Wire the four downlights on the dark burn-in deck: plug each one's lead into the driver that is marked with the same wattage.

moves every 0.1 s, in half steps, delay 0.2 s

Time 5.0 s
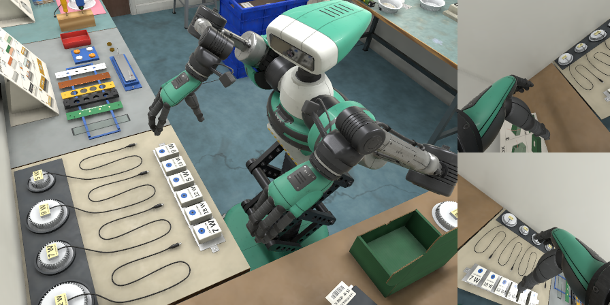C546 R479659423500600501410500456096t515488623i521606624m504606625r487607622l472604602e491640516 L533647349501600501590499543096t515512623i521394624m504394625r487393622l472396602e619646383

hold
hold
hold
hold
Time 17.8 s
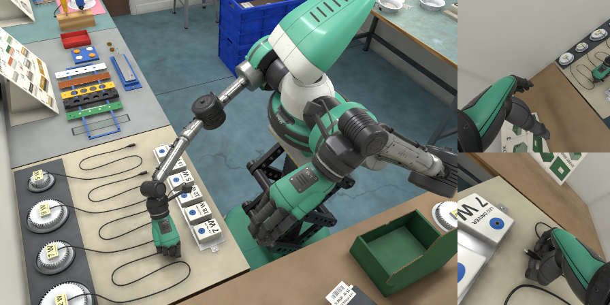C546 R470773401499600500542500409008t517530606i518564607m506543574r490540566l479540560e494707494 L533646348501600500590499543096t515512623i521394624m504394625r487393622l472396602e619646380

Rt500502500i500496501
Rt500503500i500496501
Rt500503500i500495500
Rt500503500i501495500
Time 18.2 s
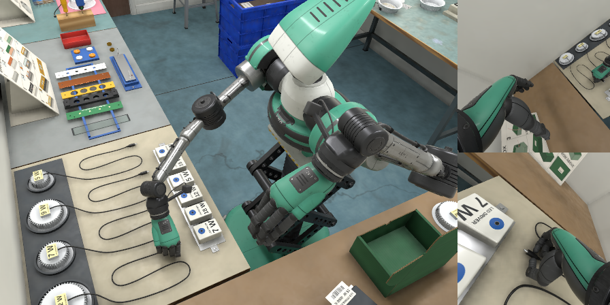C546 R470773401500600500542500409003t517533607i518559608m506543574r490540566l479540560e494707494 L533646348501600500590499543096t515512623i521394624m504394625r487393622l472396602e619646380

Rt501506496i502493496m500500499r500500499l500500499
R499498502t502514491i503486491m500500497r500500497l500500497
R499484502t503520486i504481485e487488509
R500462500t503519488i504482487m500500497r500500497l501501497e478480519
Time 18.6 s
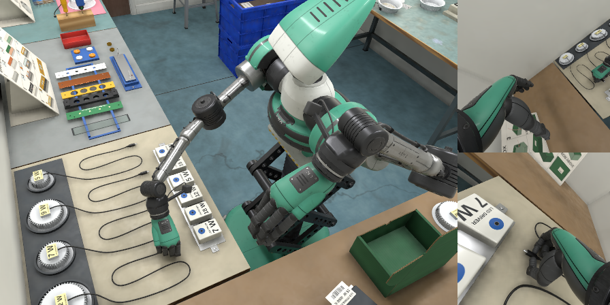C546 R470773401499600500542501409000t517535606i519556608m506543574r490540566l478540559e494707494 L533646348501600500590499543096t515512623i521394624m504394625r487393622l472396602e619646380

R501444502496494507500t503519489i504480487m500500497r500500497l501501498e466480538
R504438507491488516500m500500497l501501498e459486553
R504438514487484523500i505480486m500500497r500500497l500500498
R505446518484482527500t503519488m500500497l500500498
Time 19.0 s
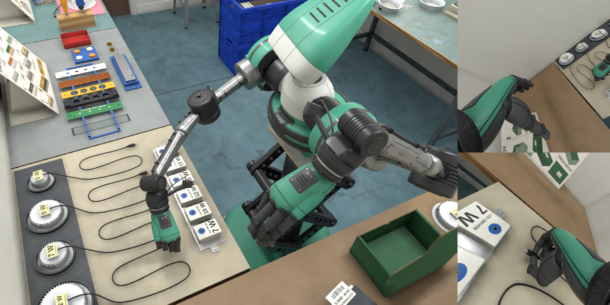C546 R470765401496600499544500410000t518537605i519556608m506543570r490540562l479540556e490704497 L533646348501600500590499543096t515512623i521394624m504394625r487393622l472396602e619646380

R505454524483482528500m500500497r500501497l500500498
R507458527483482530500
R507464531481482530500m500500497r500501498l500501498
R507470533481484530500
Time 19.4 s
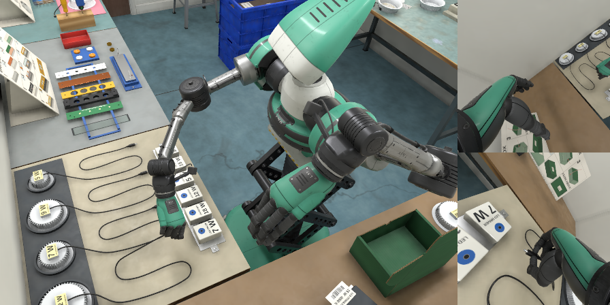C546 R470754405478596486555500416000t518537605i519556608m506544566r490541559l479541553e481701511 L533646348501600500590499543096t515512623i521394624m504394625r487393622l472396602e619646380

R506474537479486529500m500501498r500501498
R507478540479488529500
R508484544477492529500
R508486544477494529500r499501499e498500577
